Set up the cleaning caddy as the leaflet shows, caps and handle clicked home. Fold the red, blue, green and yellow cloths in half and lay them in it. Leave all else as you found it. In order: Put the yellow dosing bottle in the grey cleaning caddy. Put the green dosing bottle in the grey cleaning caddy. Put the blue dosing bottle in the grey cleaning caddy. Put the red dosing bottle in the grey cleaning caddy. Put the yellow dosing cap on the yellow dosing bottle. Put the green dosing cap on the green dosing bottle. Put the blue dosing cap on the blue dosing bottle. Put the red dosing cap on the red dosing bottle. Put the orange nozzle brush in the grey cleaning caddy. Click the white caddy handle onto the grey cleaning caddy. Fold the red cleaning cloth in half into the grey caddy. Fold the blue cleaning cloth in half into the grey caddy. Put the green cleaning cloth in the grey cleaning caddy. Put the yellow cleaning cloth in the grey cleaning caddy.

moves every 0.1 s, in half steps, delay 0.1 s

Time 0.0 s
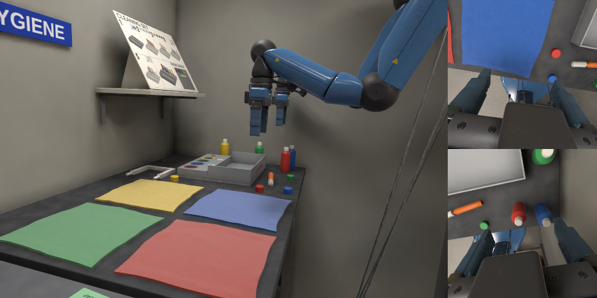C509 R564529585500600500531500595094e628495544 L526528475500600500531500595094e593495439

hold
B501500500
B505501500
L500500500 B510501500
B516502500
B520503500
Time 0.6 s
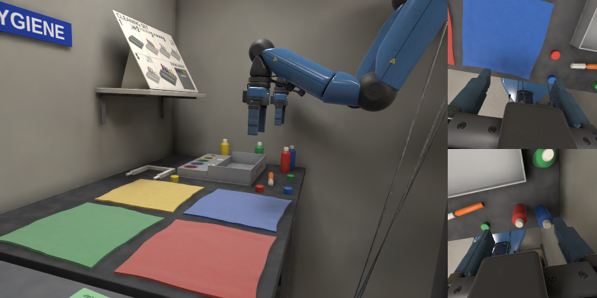C509 R560529586500600500531500595094e624495545 L522527476500600500531500595094e589495440

B524503500
B527503500
B530504500
B532504500
B533504501
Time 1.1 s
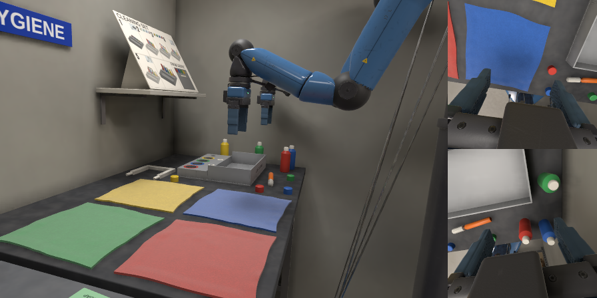C509 R545529589500600500531500595094e609495548 L507528479500600500531500595094e574495443

B533505501
B533505500
B533504500
B531504500
B528503500
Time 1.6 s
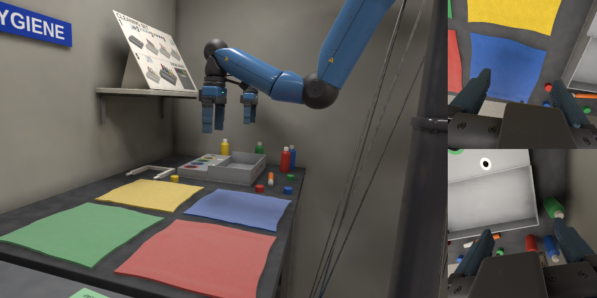C509 R527529592500600500531500595094e591495551 L489528482500600500531500595094e556495446

B524503500
B520503500
B516502500
B512501500
B507501500
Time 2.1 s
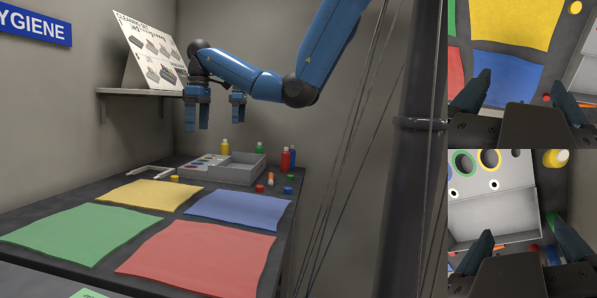C509 R516529594500600500531500595094e581495553 L479528484500600500531500595094e546495448

hold
hold
hold
hold
hold
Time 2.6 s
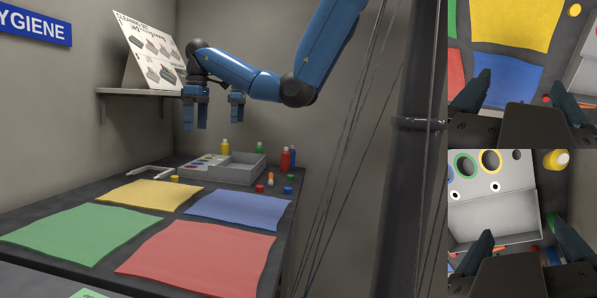C509 R516529594500600500531500595094e580495553 L479528484500600500531500595094e545495448

hold
hold
hold
hold
hold
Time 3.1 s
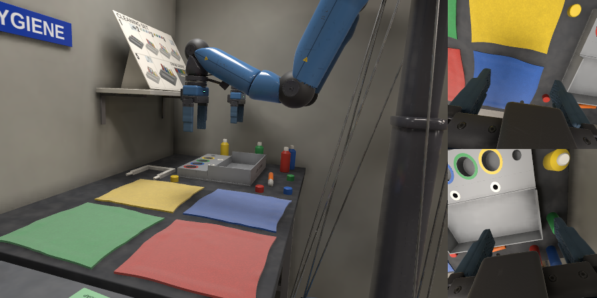C509 R516529594500600500531500595094e580495553 L478528484500600500531500595094e545495448

R500506500e500508500 L500506500e500508500
R500522500e500522500 L500522500e500522500
R500538500e500536500 L500538500e500536500
R500548500e502542498 L500548500e502542498
R500550500e502542498 L500550500e502542498
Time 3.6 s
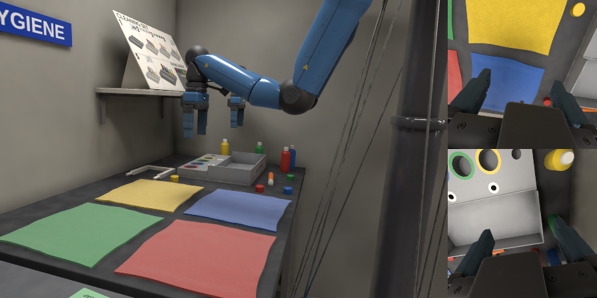C509 R516537594500600500531500595094e580501553 L478536484500600500531500595094e546501448

R500544500e500540500 L500544500e502540500
R500534500e498540500 L500534500e498540500
R500518500e498534502 L500520500e496534501
hold
hold
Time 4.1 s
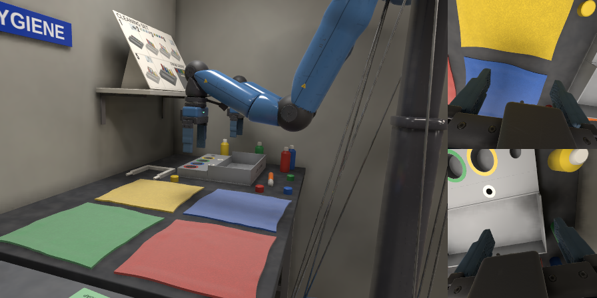C509 R516544594500600500531500595094e580510553 L478543484500600500531500595094e545510448

hold
L502500498
hold
R500500500500502500500
R498500502500506500500
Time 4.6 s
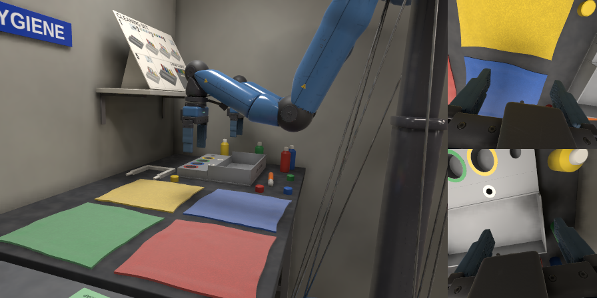C509 R516544594500600500532500595094e580510553 L478543484500600500531500595094e545510448

R497502504502510500500
R495502507502518502500
R492502509502524502500
R490500511504528503500
R490500513504530503497
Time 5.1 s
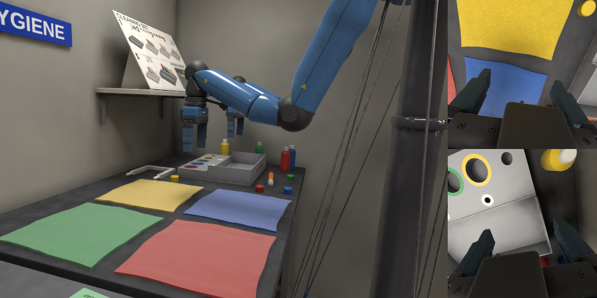C509 R514545596499600502549499587094e579510554 L478543484500600500531500595094e545510448

R490502513504532503500
R490502513504532503496
R490502513504532503500
R490502513504530503500
R490502511502530502500
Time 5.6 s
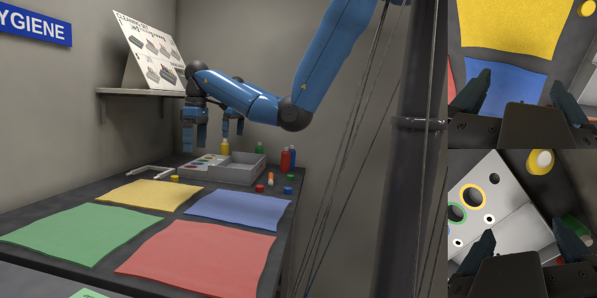C509 R511546600498600506574498567090e577509555 L478543484500600500531500595094e545510448

R490502511502532502500
R490500513504532503500
R490500513504530503500
R492502513504530503497
R492504513504532503500
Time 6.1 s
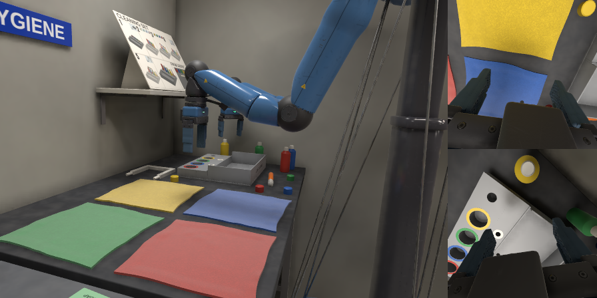C509 R508546603498600509590498544090e575507556 L478543484500600500531500595094e545510448

R492502513504532503500
R492502513504530503500
R494504511504530503500
R494504511504532503500
R494502513504532503500
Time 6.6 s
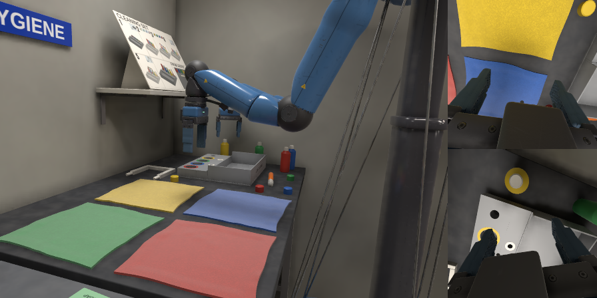C509 R506547607499599513599499515087e573506557 L478543484500600500531500595094e545510448

R493506519504530501495
R491512529504530499500
R490516535506530499496
R492520539506530501500
R494520538506528501500
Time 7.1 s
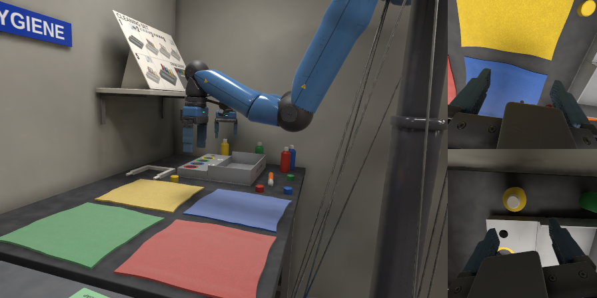C509 R504552616504598517598499483078e569503561 L478543484500600500531500595094e545510448

R497516532506526499500
R498512524504520499497
R497508518502512500500
R501504508502506500500
R500500502
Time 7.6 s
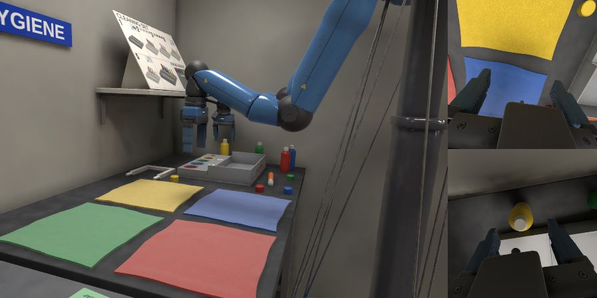C509 R503554621507598520595500469075e565500564 L478543484500600500531500595094e545510448

R500500500
R500500500500500500500
hold
R500502502
R501508504
R503520509500500500496
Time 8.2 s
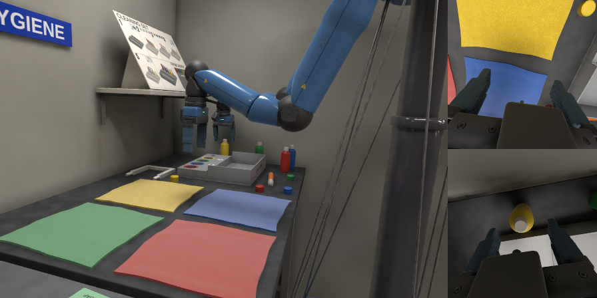C509 R503556621507598520595500469075e565500565 L478543484500600500531500595094e545510448

R506534515
R505544517500502500492
R504546513
R503540507
R502526502
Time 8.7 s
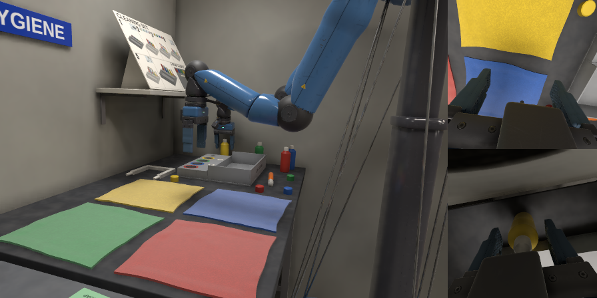C509 R504567625507598519595499468067e564498567 L478543484500600500531500595094e545510448

R500512502
R500504500
hold
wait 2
R500500500500500500495
hold
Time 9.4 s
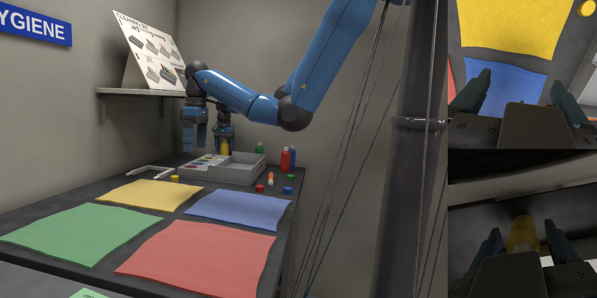C509 R504569625507598519595499468067e564498567 L478543484500600500531500595094e545510448

hold
R502498500500500502495
R502498500500500502495
R500500500500500500495
R500500500500500500495
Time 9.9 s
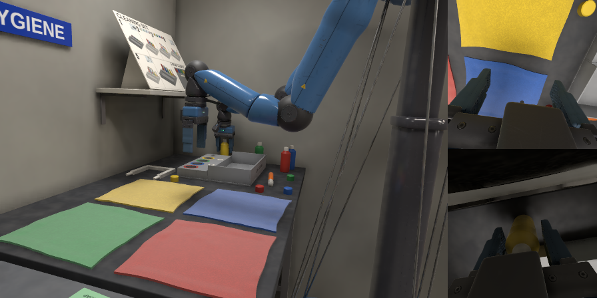C509 R504569625506598519595500468052e564498567 L478543484500600500531500595094e545510448

R500498500500500500495
R500498500500500500495
R500500500500500500495
R500500498500500500495
R500498500500500500495
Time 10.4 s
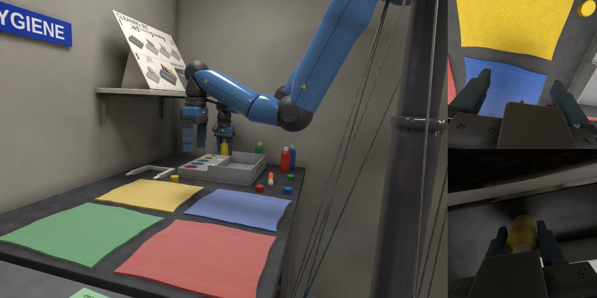C509 R504569625506598519595500468042e564498567 L478543484500600500531500595094e545510448

R500500500500500500495
hold
R500498500500500500495
hold
hold
R500500500500500500504
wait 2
R500490498
R500478498
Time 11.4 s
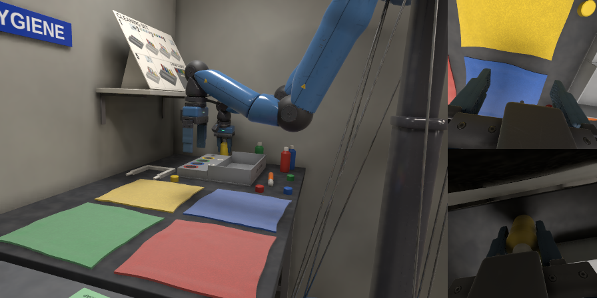C509 R504568625506598519595500468041e564498567 L478543484500600500531500595094e545510448

R500462498
R499448494
R491444480
R483450467
R474468451
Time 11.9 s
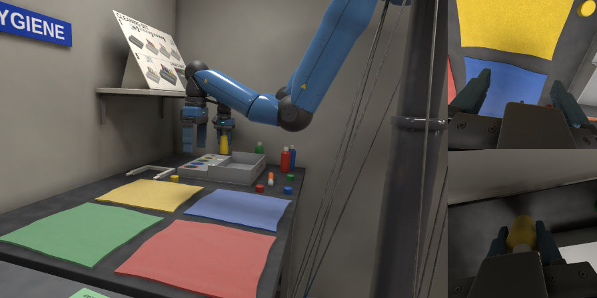C509 R502555621506598519595500468041e565499565 L478543484500600500531500595094e545510448

R466488438
R461496431
R461498431
R462500433
R464502433
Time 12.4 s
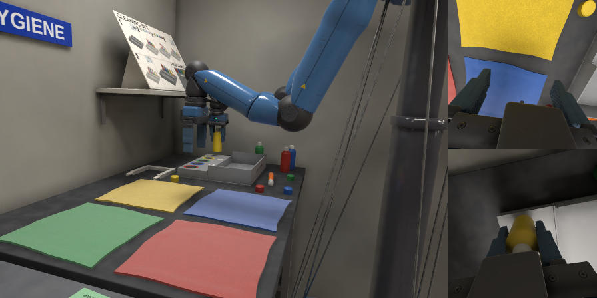C509 R493553604507598520595500468041e561499557 L478543484500600500531500595094e545510448

R467506440
R472510449
R481508465
R489504480
R495502491
